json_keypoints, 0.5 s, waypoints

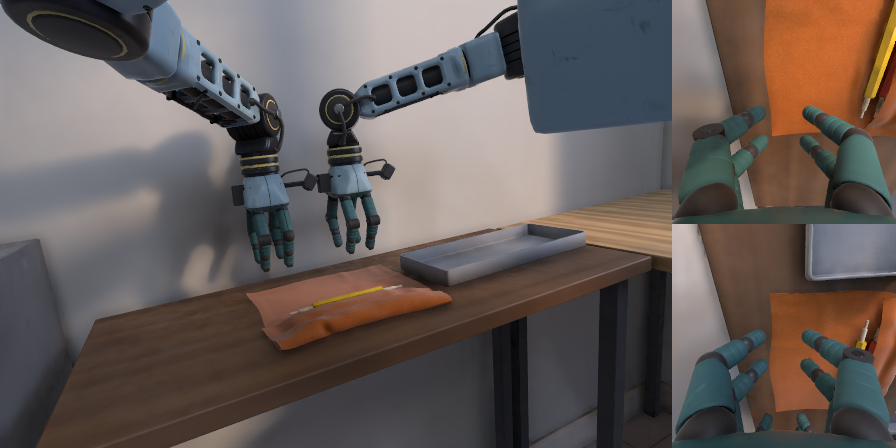R 538 -23 63, 0 0 -100, -99 16 0, 37, tips 19 -27 131, 19 26 131, -19 27 131, -19 -27 131. L 561 120 62, 0 0 -100, -99 16 0, 37, tips 19 27 131, 19 -26 131, -19 -26 131, -19 26 131. Base. Camera -17 326 216, 85 -49 -18, -51 -85 -11
{"right": {"points": [537.8, -22.7, 182.6, 565.8, -27.2, 62.6, 509.6, -18.3, 62.6], "thumb": [18.5, -26.8, 131.2], "index": [18.6, 26.3, 131.1], "middle": [-18.6, 26.9, 131.2], "ring": [-18.6, -26.8, 131.1]}, "left": {"points": [561.0, 120.4, 182.0, 532.5, 124.5, 62.1, 588.9, 115.6, 62.0], "thumb": [18.6, 26.9, 131.2], "index": [18.6, -26.4, 130.7], "middle": [-18.6, -26.0, 130.8], "ring": [-18.6, 26.3, 130.7]}, "base": [0.0, 0.0, 0.000]}

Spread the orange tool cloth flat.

{"right": {"points": [536.7, -22.1, 133.7, 564.9, -26.5, 13.7, 508.5, -17.6, 13.7], "thumb": [18.5, -27.6, 131.3], "index": [18.6, 26.6, 131.1], "middle": [-18.6, 26.9, 131.1], "ring": [-18.6, -26.9, 131.0]}, "left": {"points": [563.7, 120.1, 132.6, 535.6, 124.3, 12.5, 592.4, 115.4, 12.7], "thumb": [18.5, 27.0, 130.8], "index": [18.6, -26.8, 130.8], "middle": [-18.6, -26.4, 130.9], "ring": [-18.6, 26.7, 130.7]}, "base": [-0.1, -0.2, -0.001]}
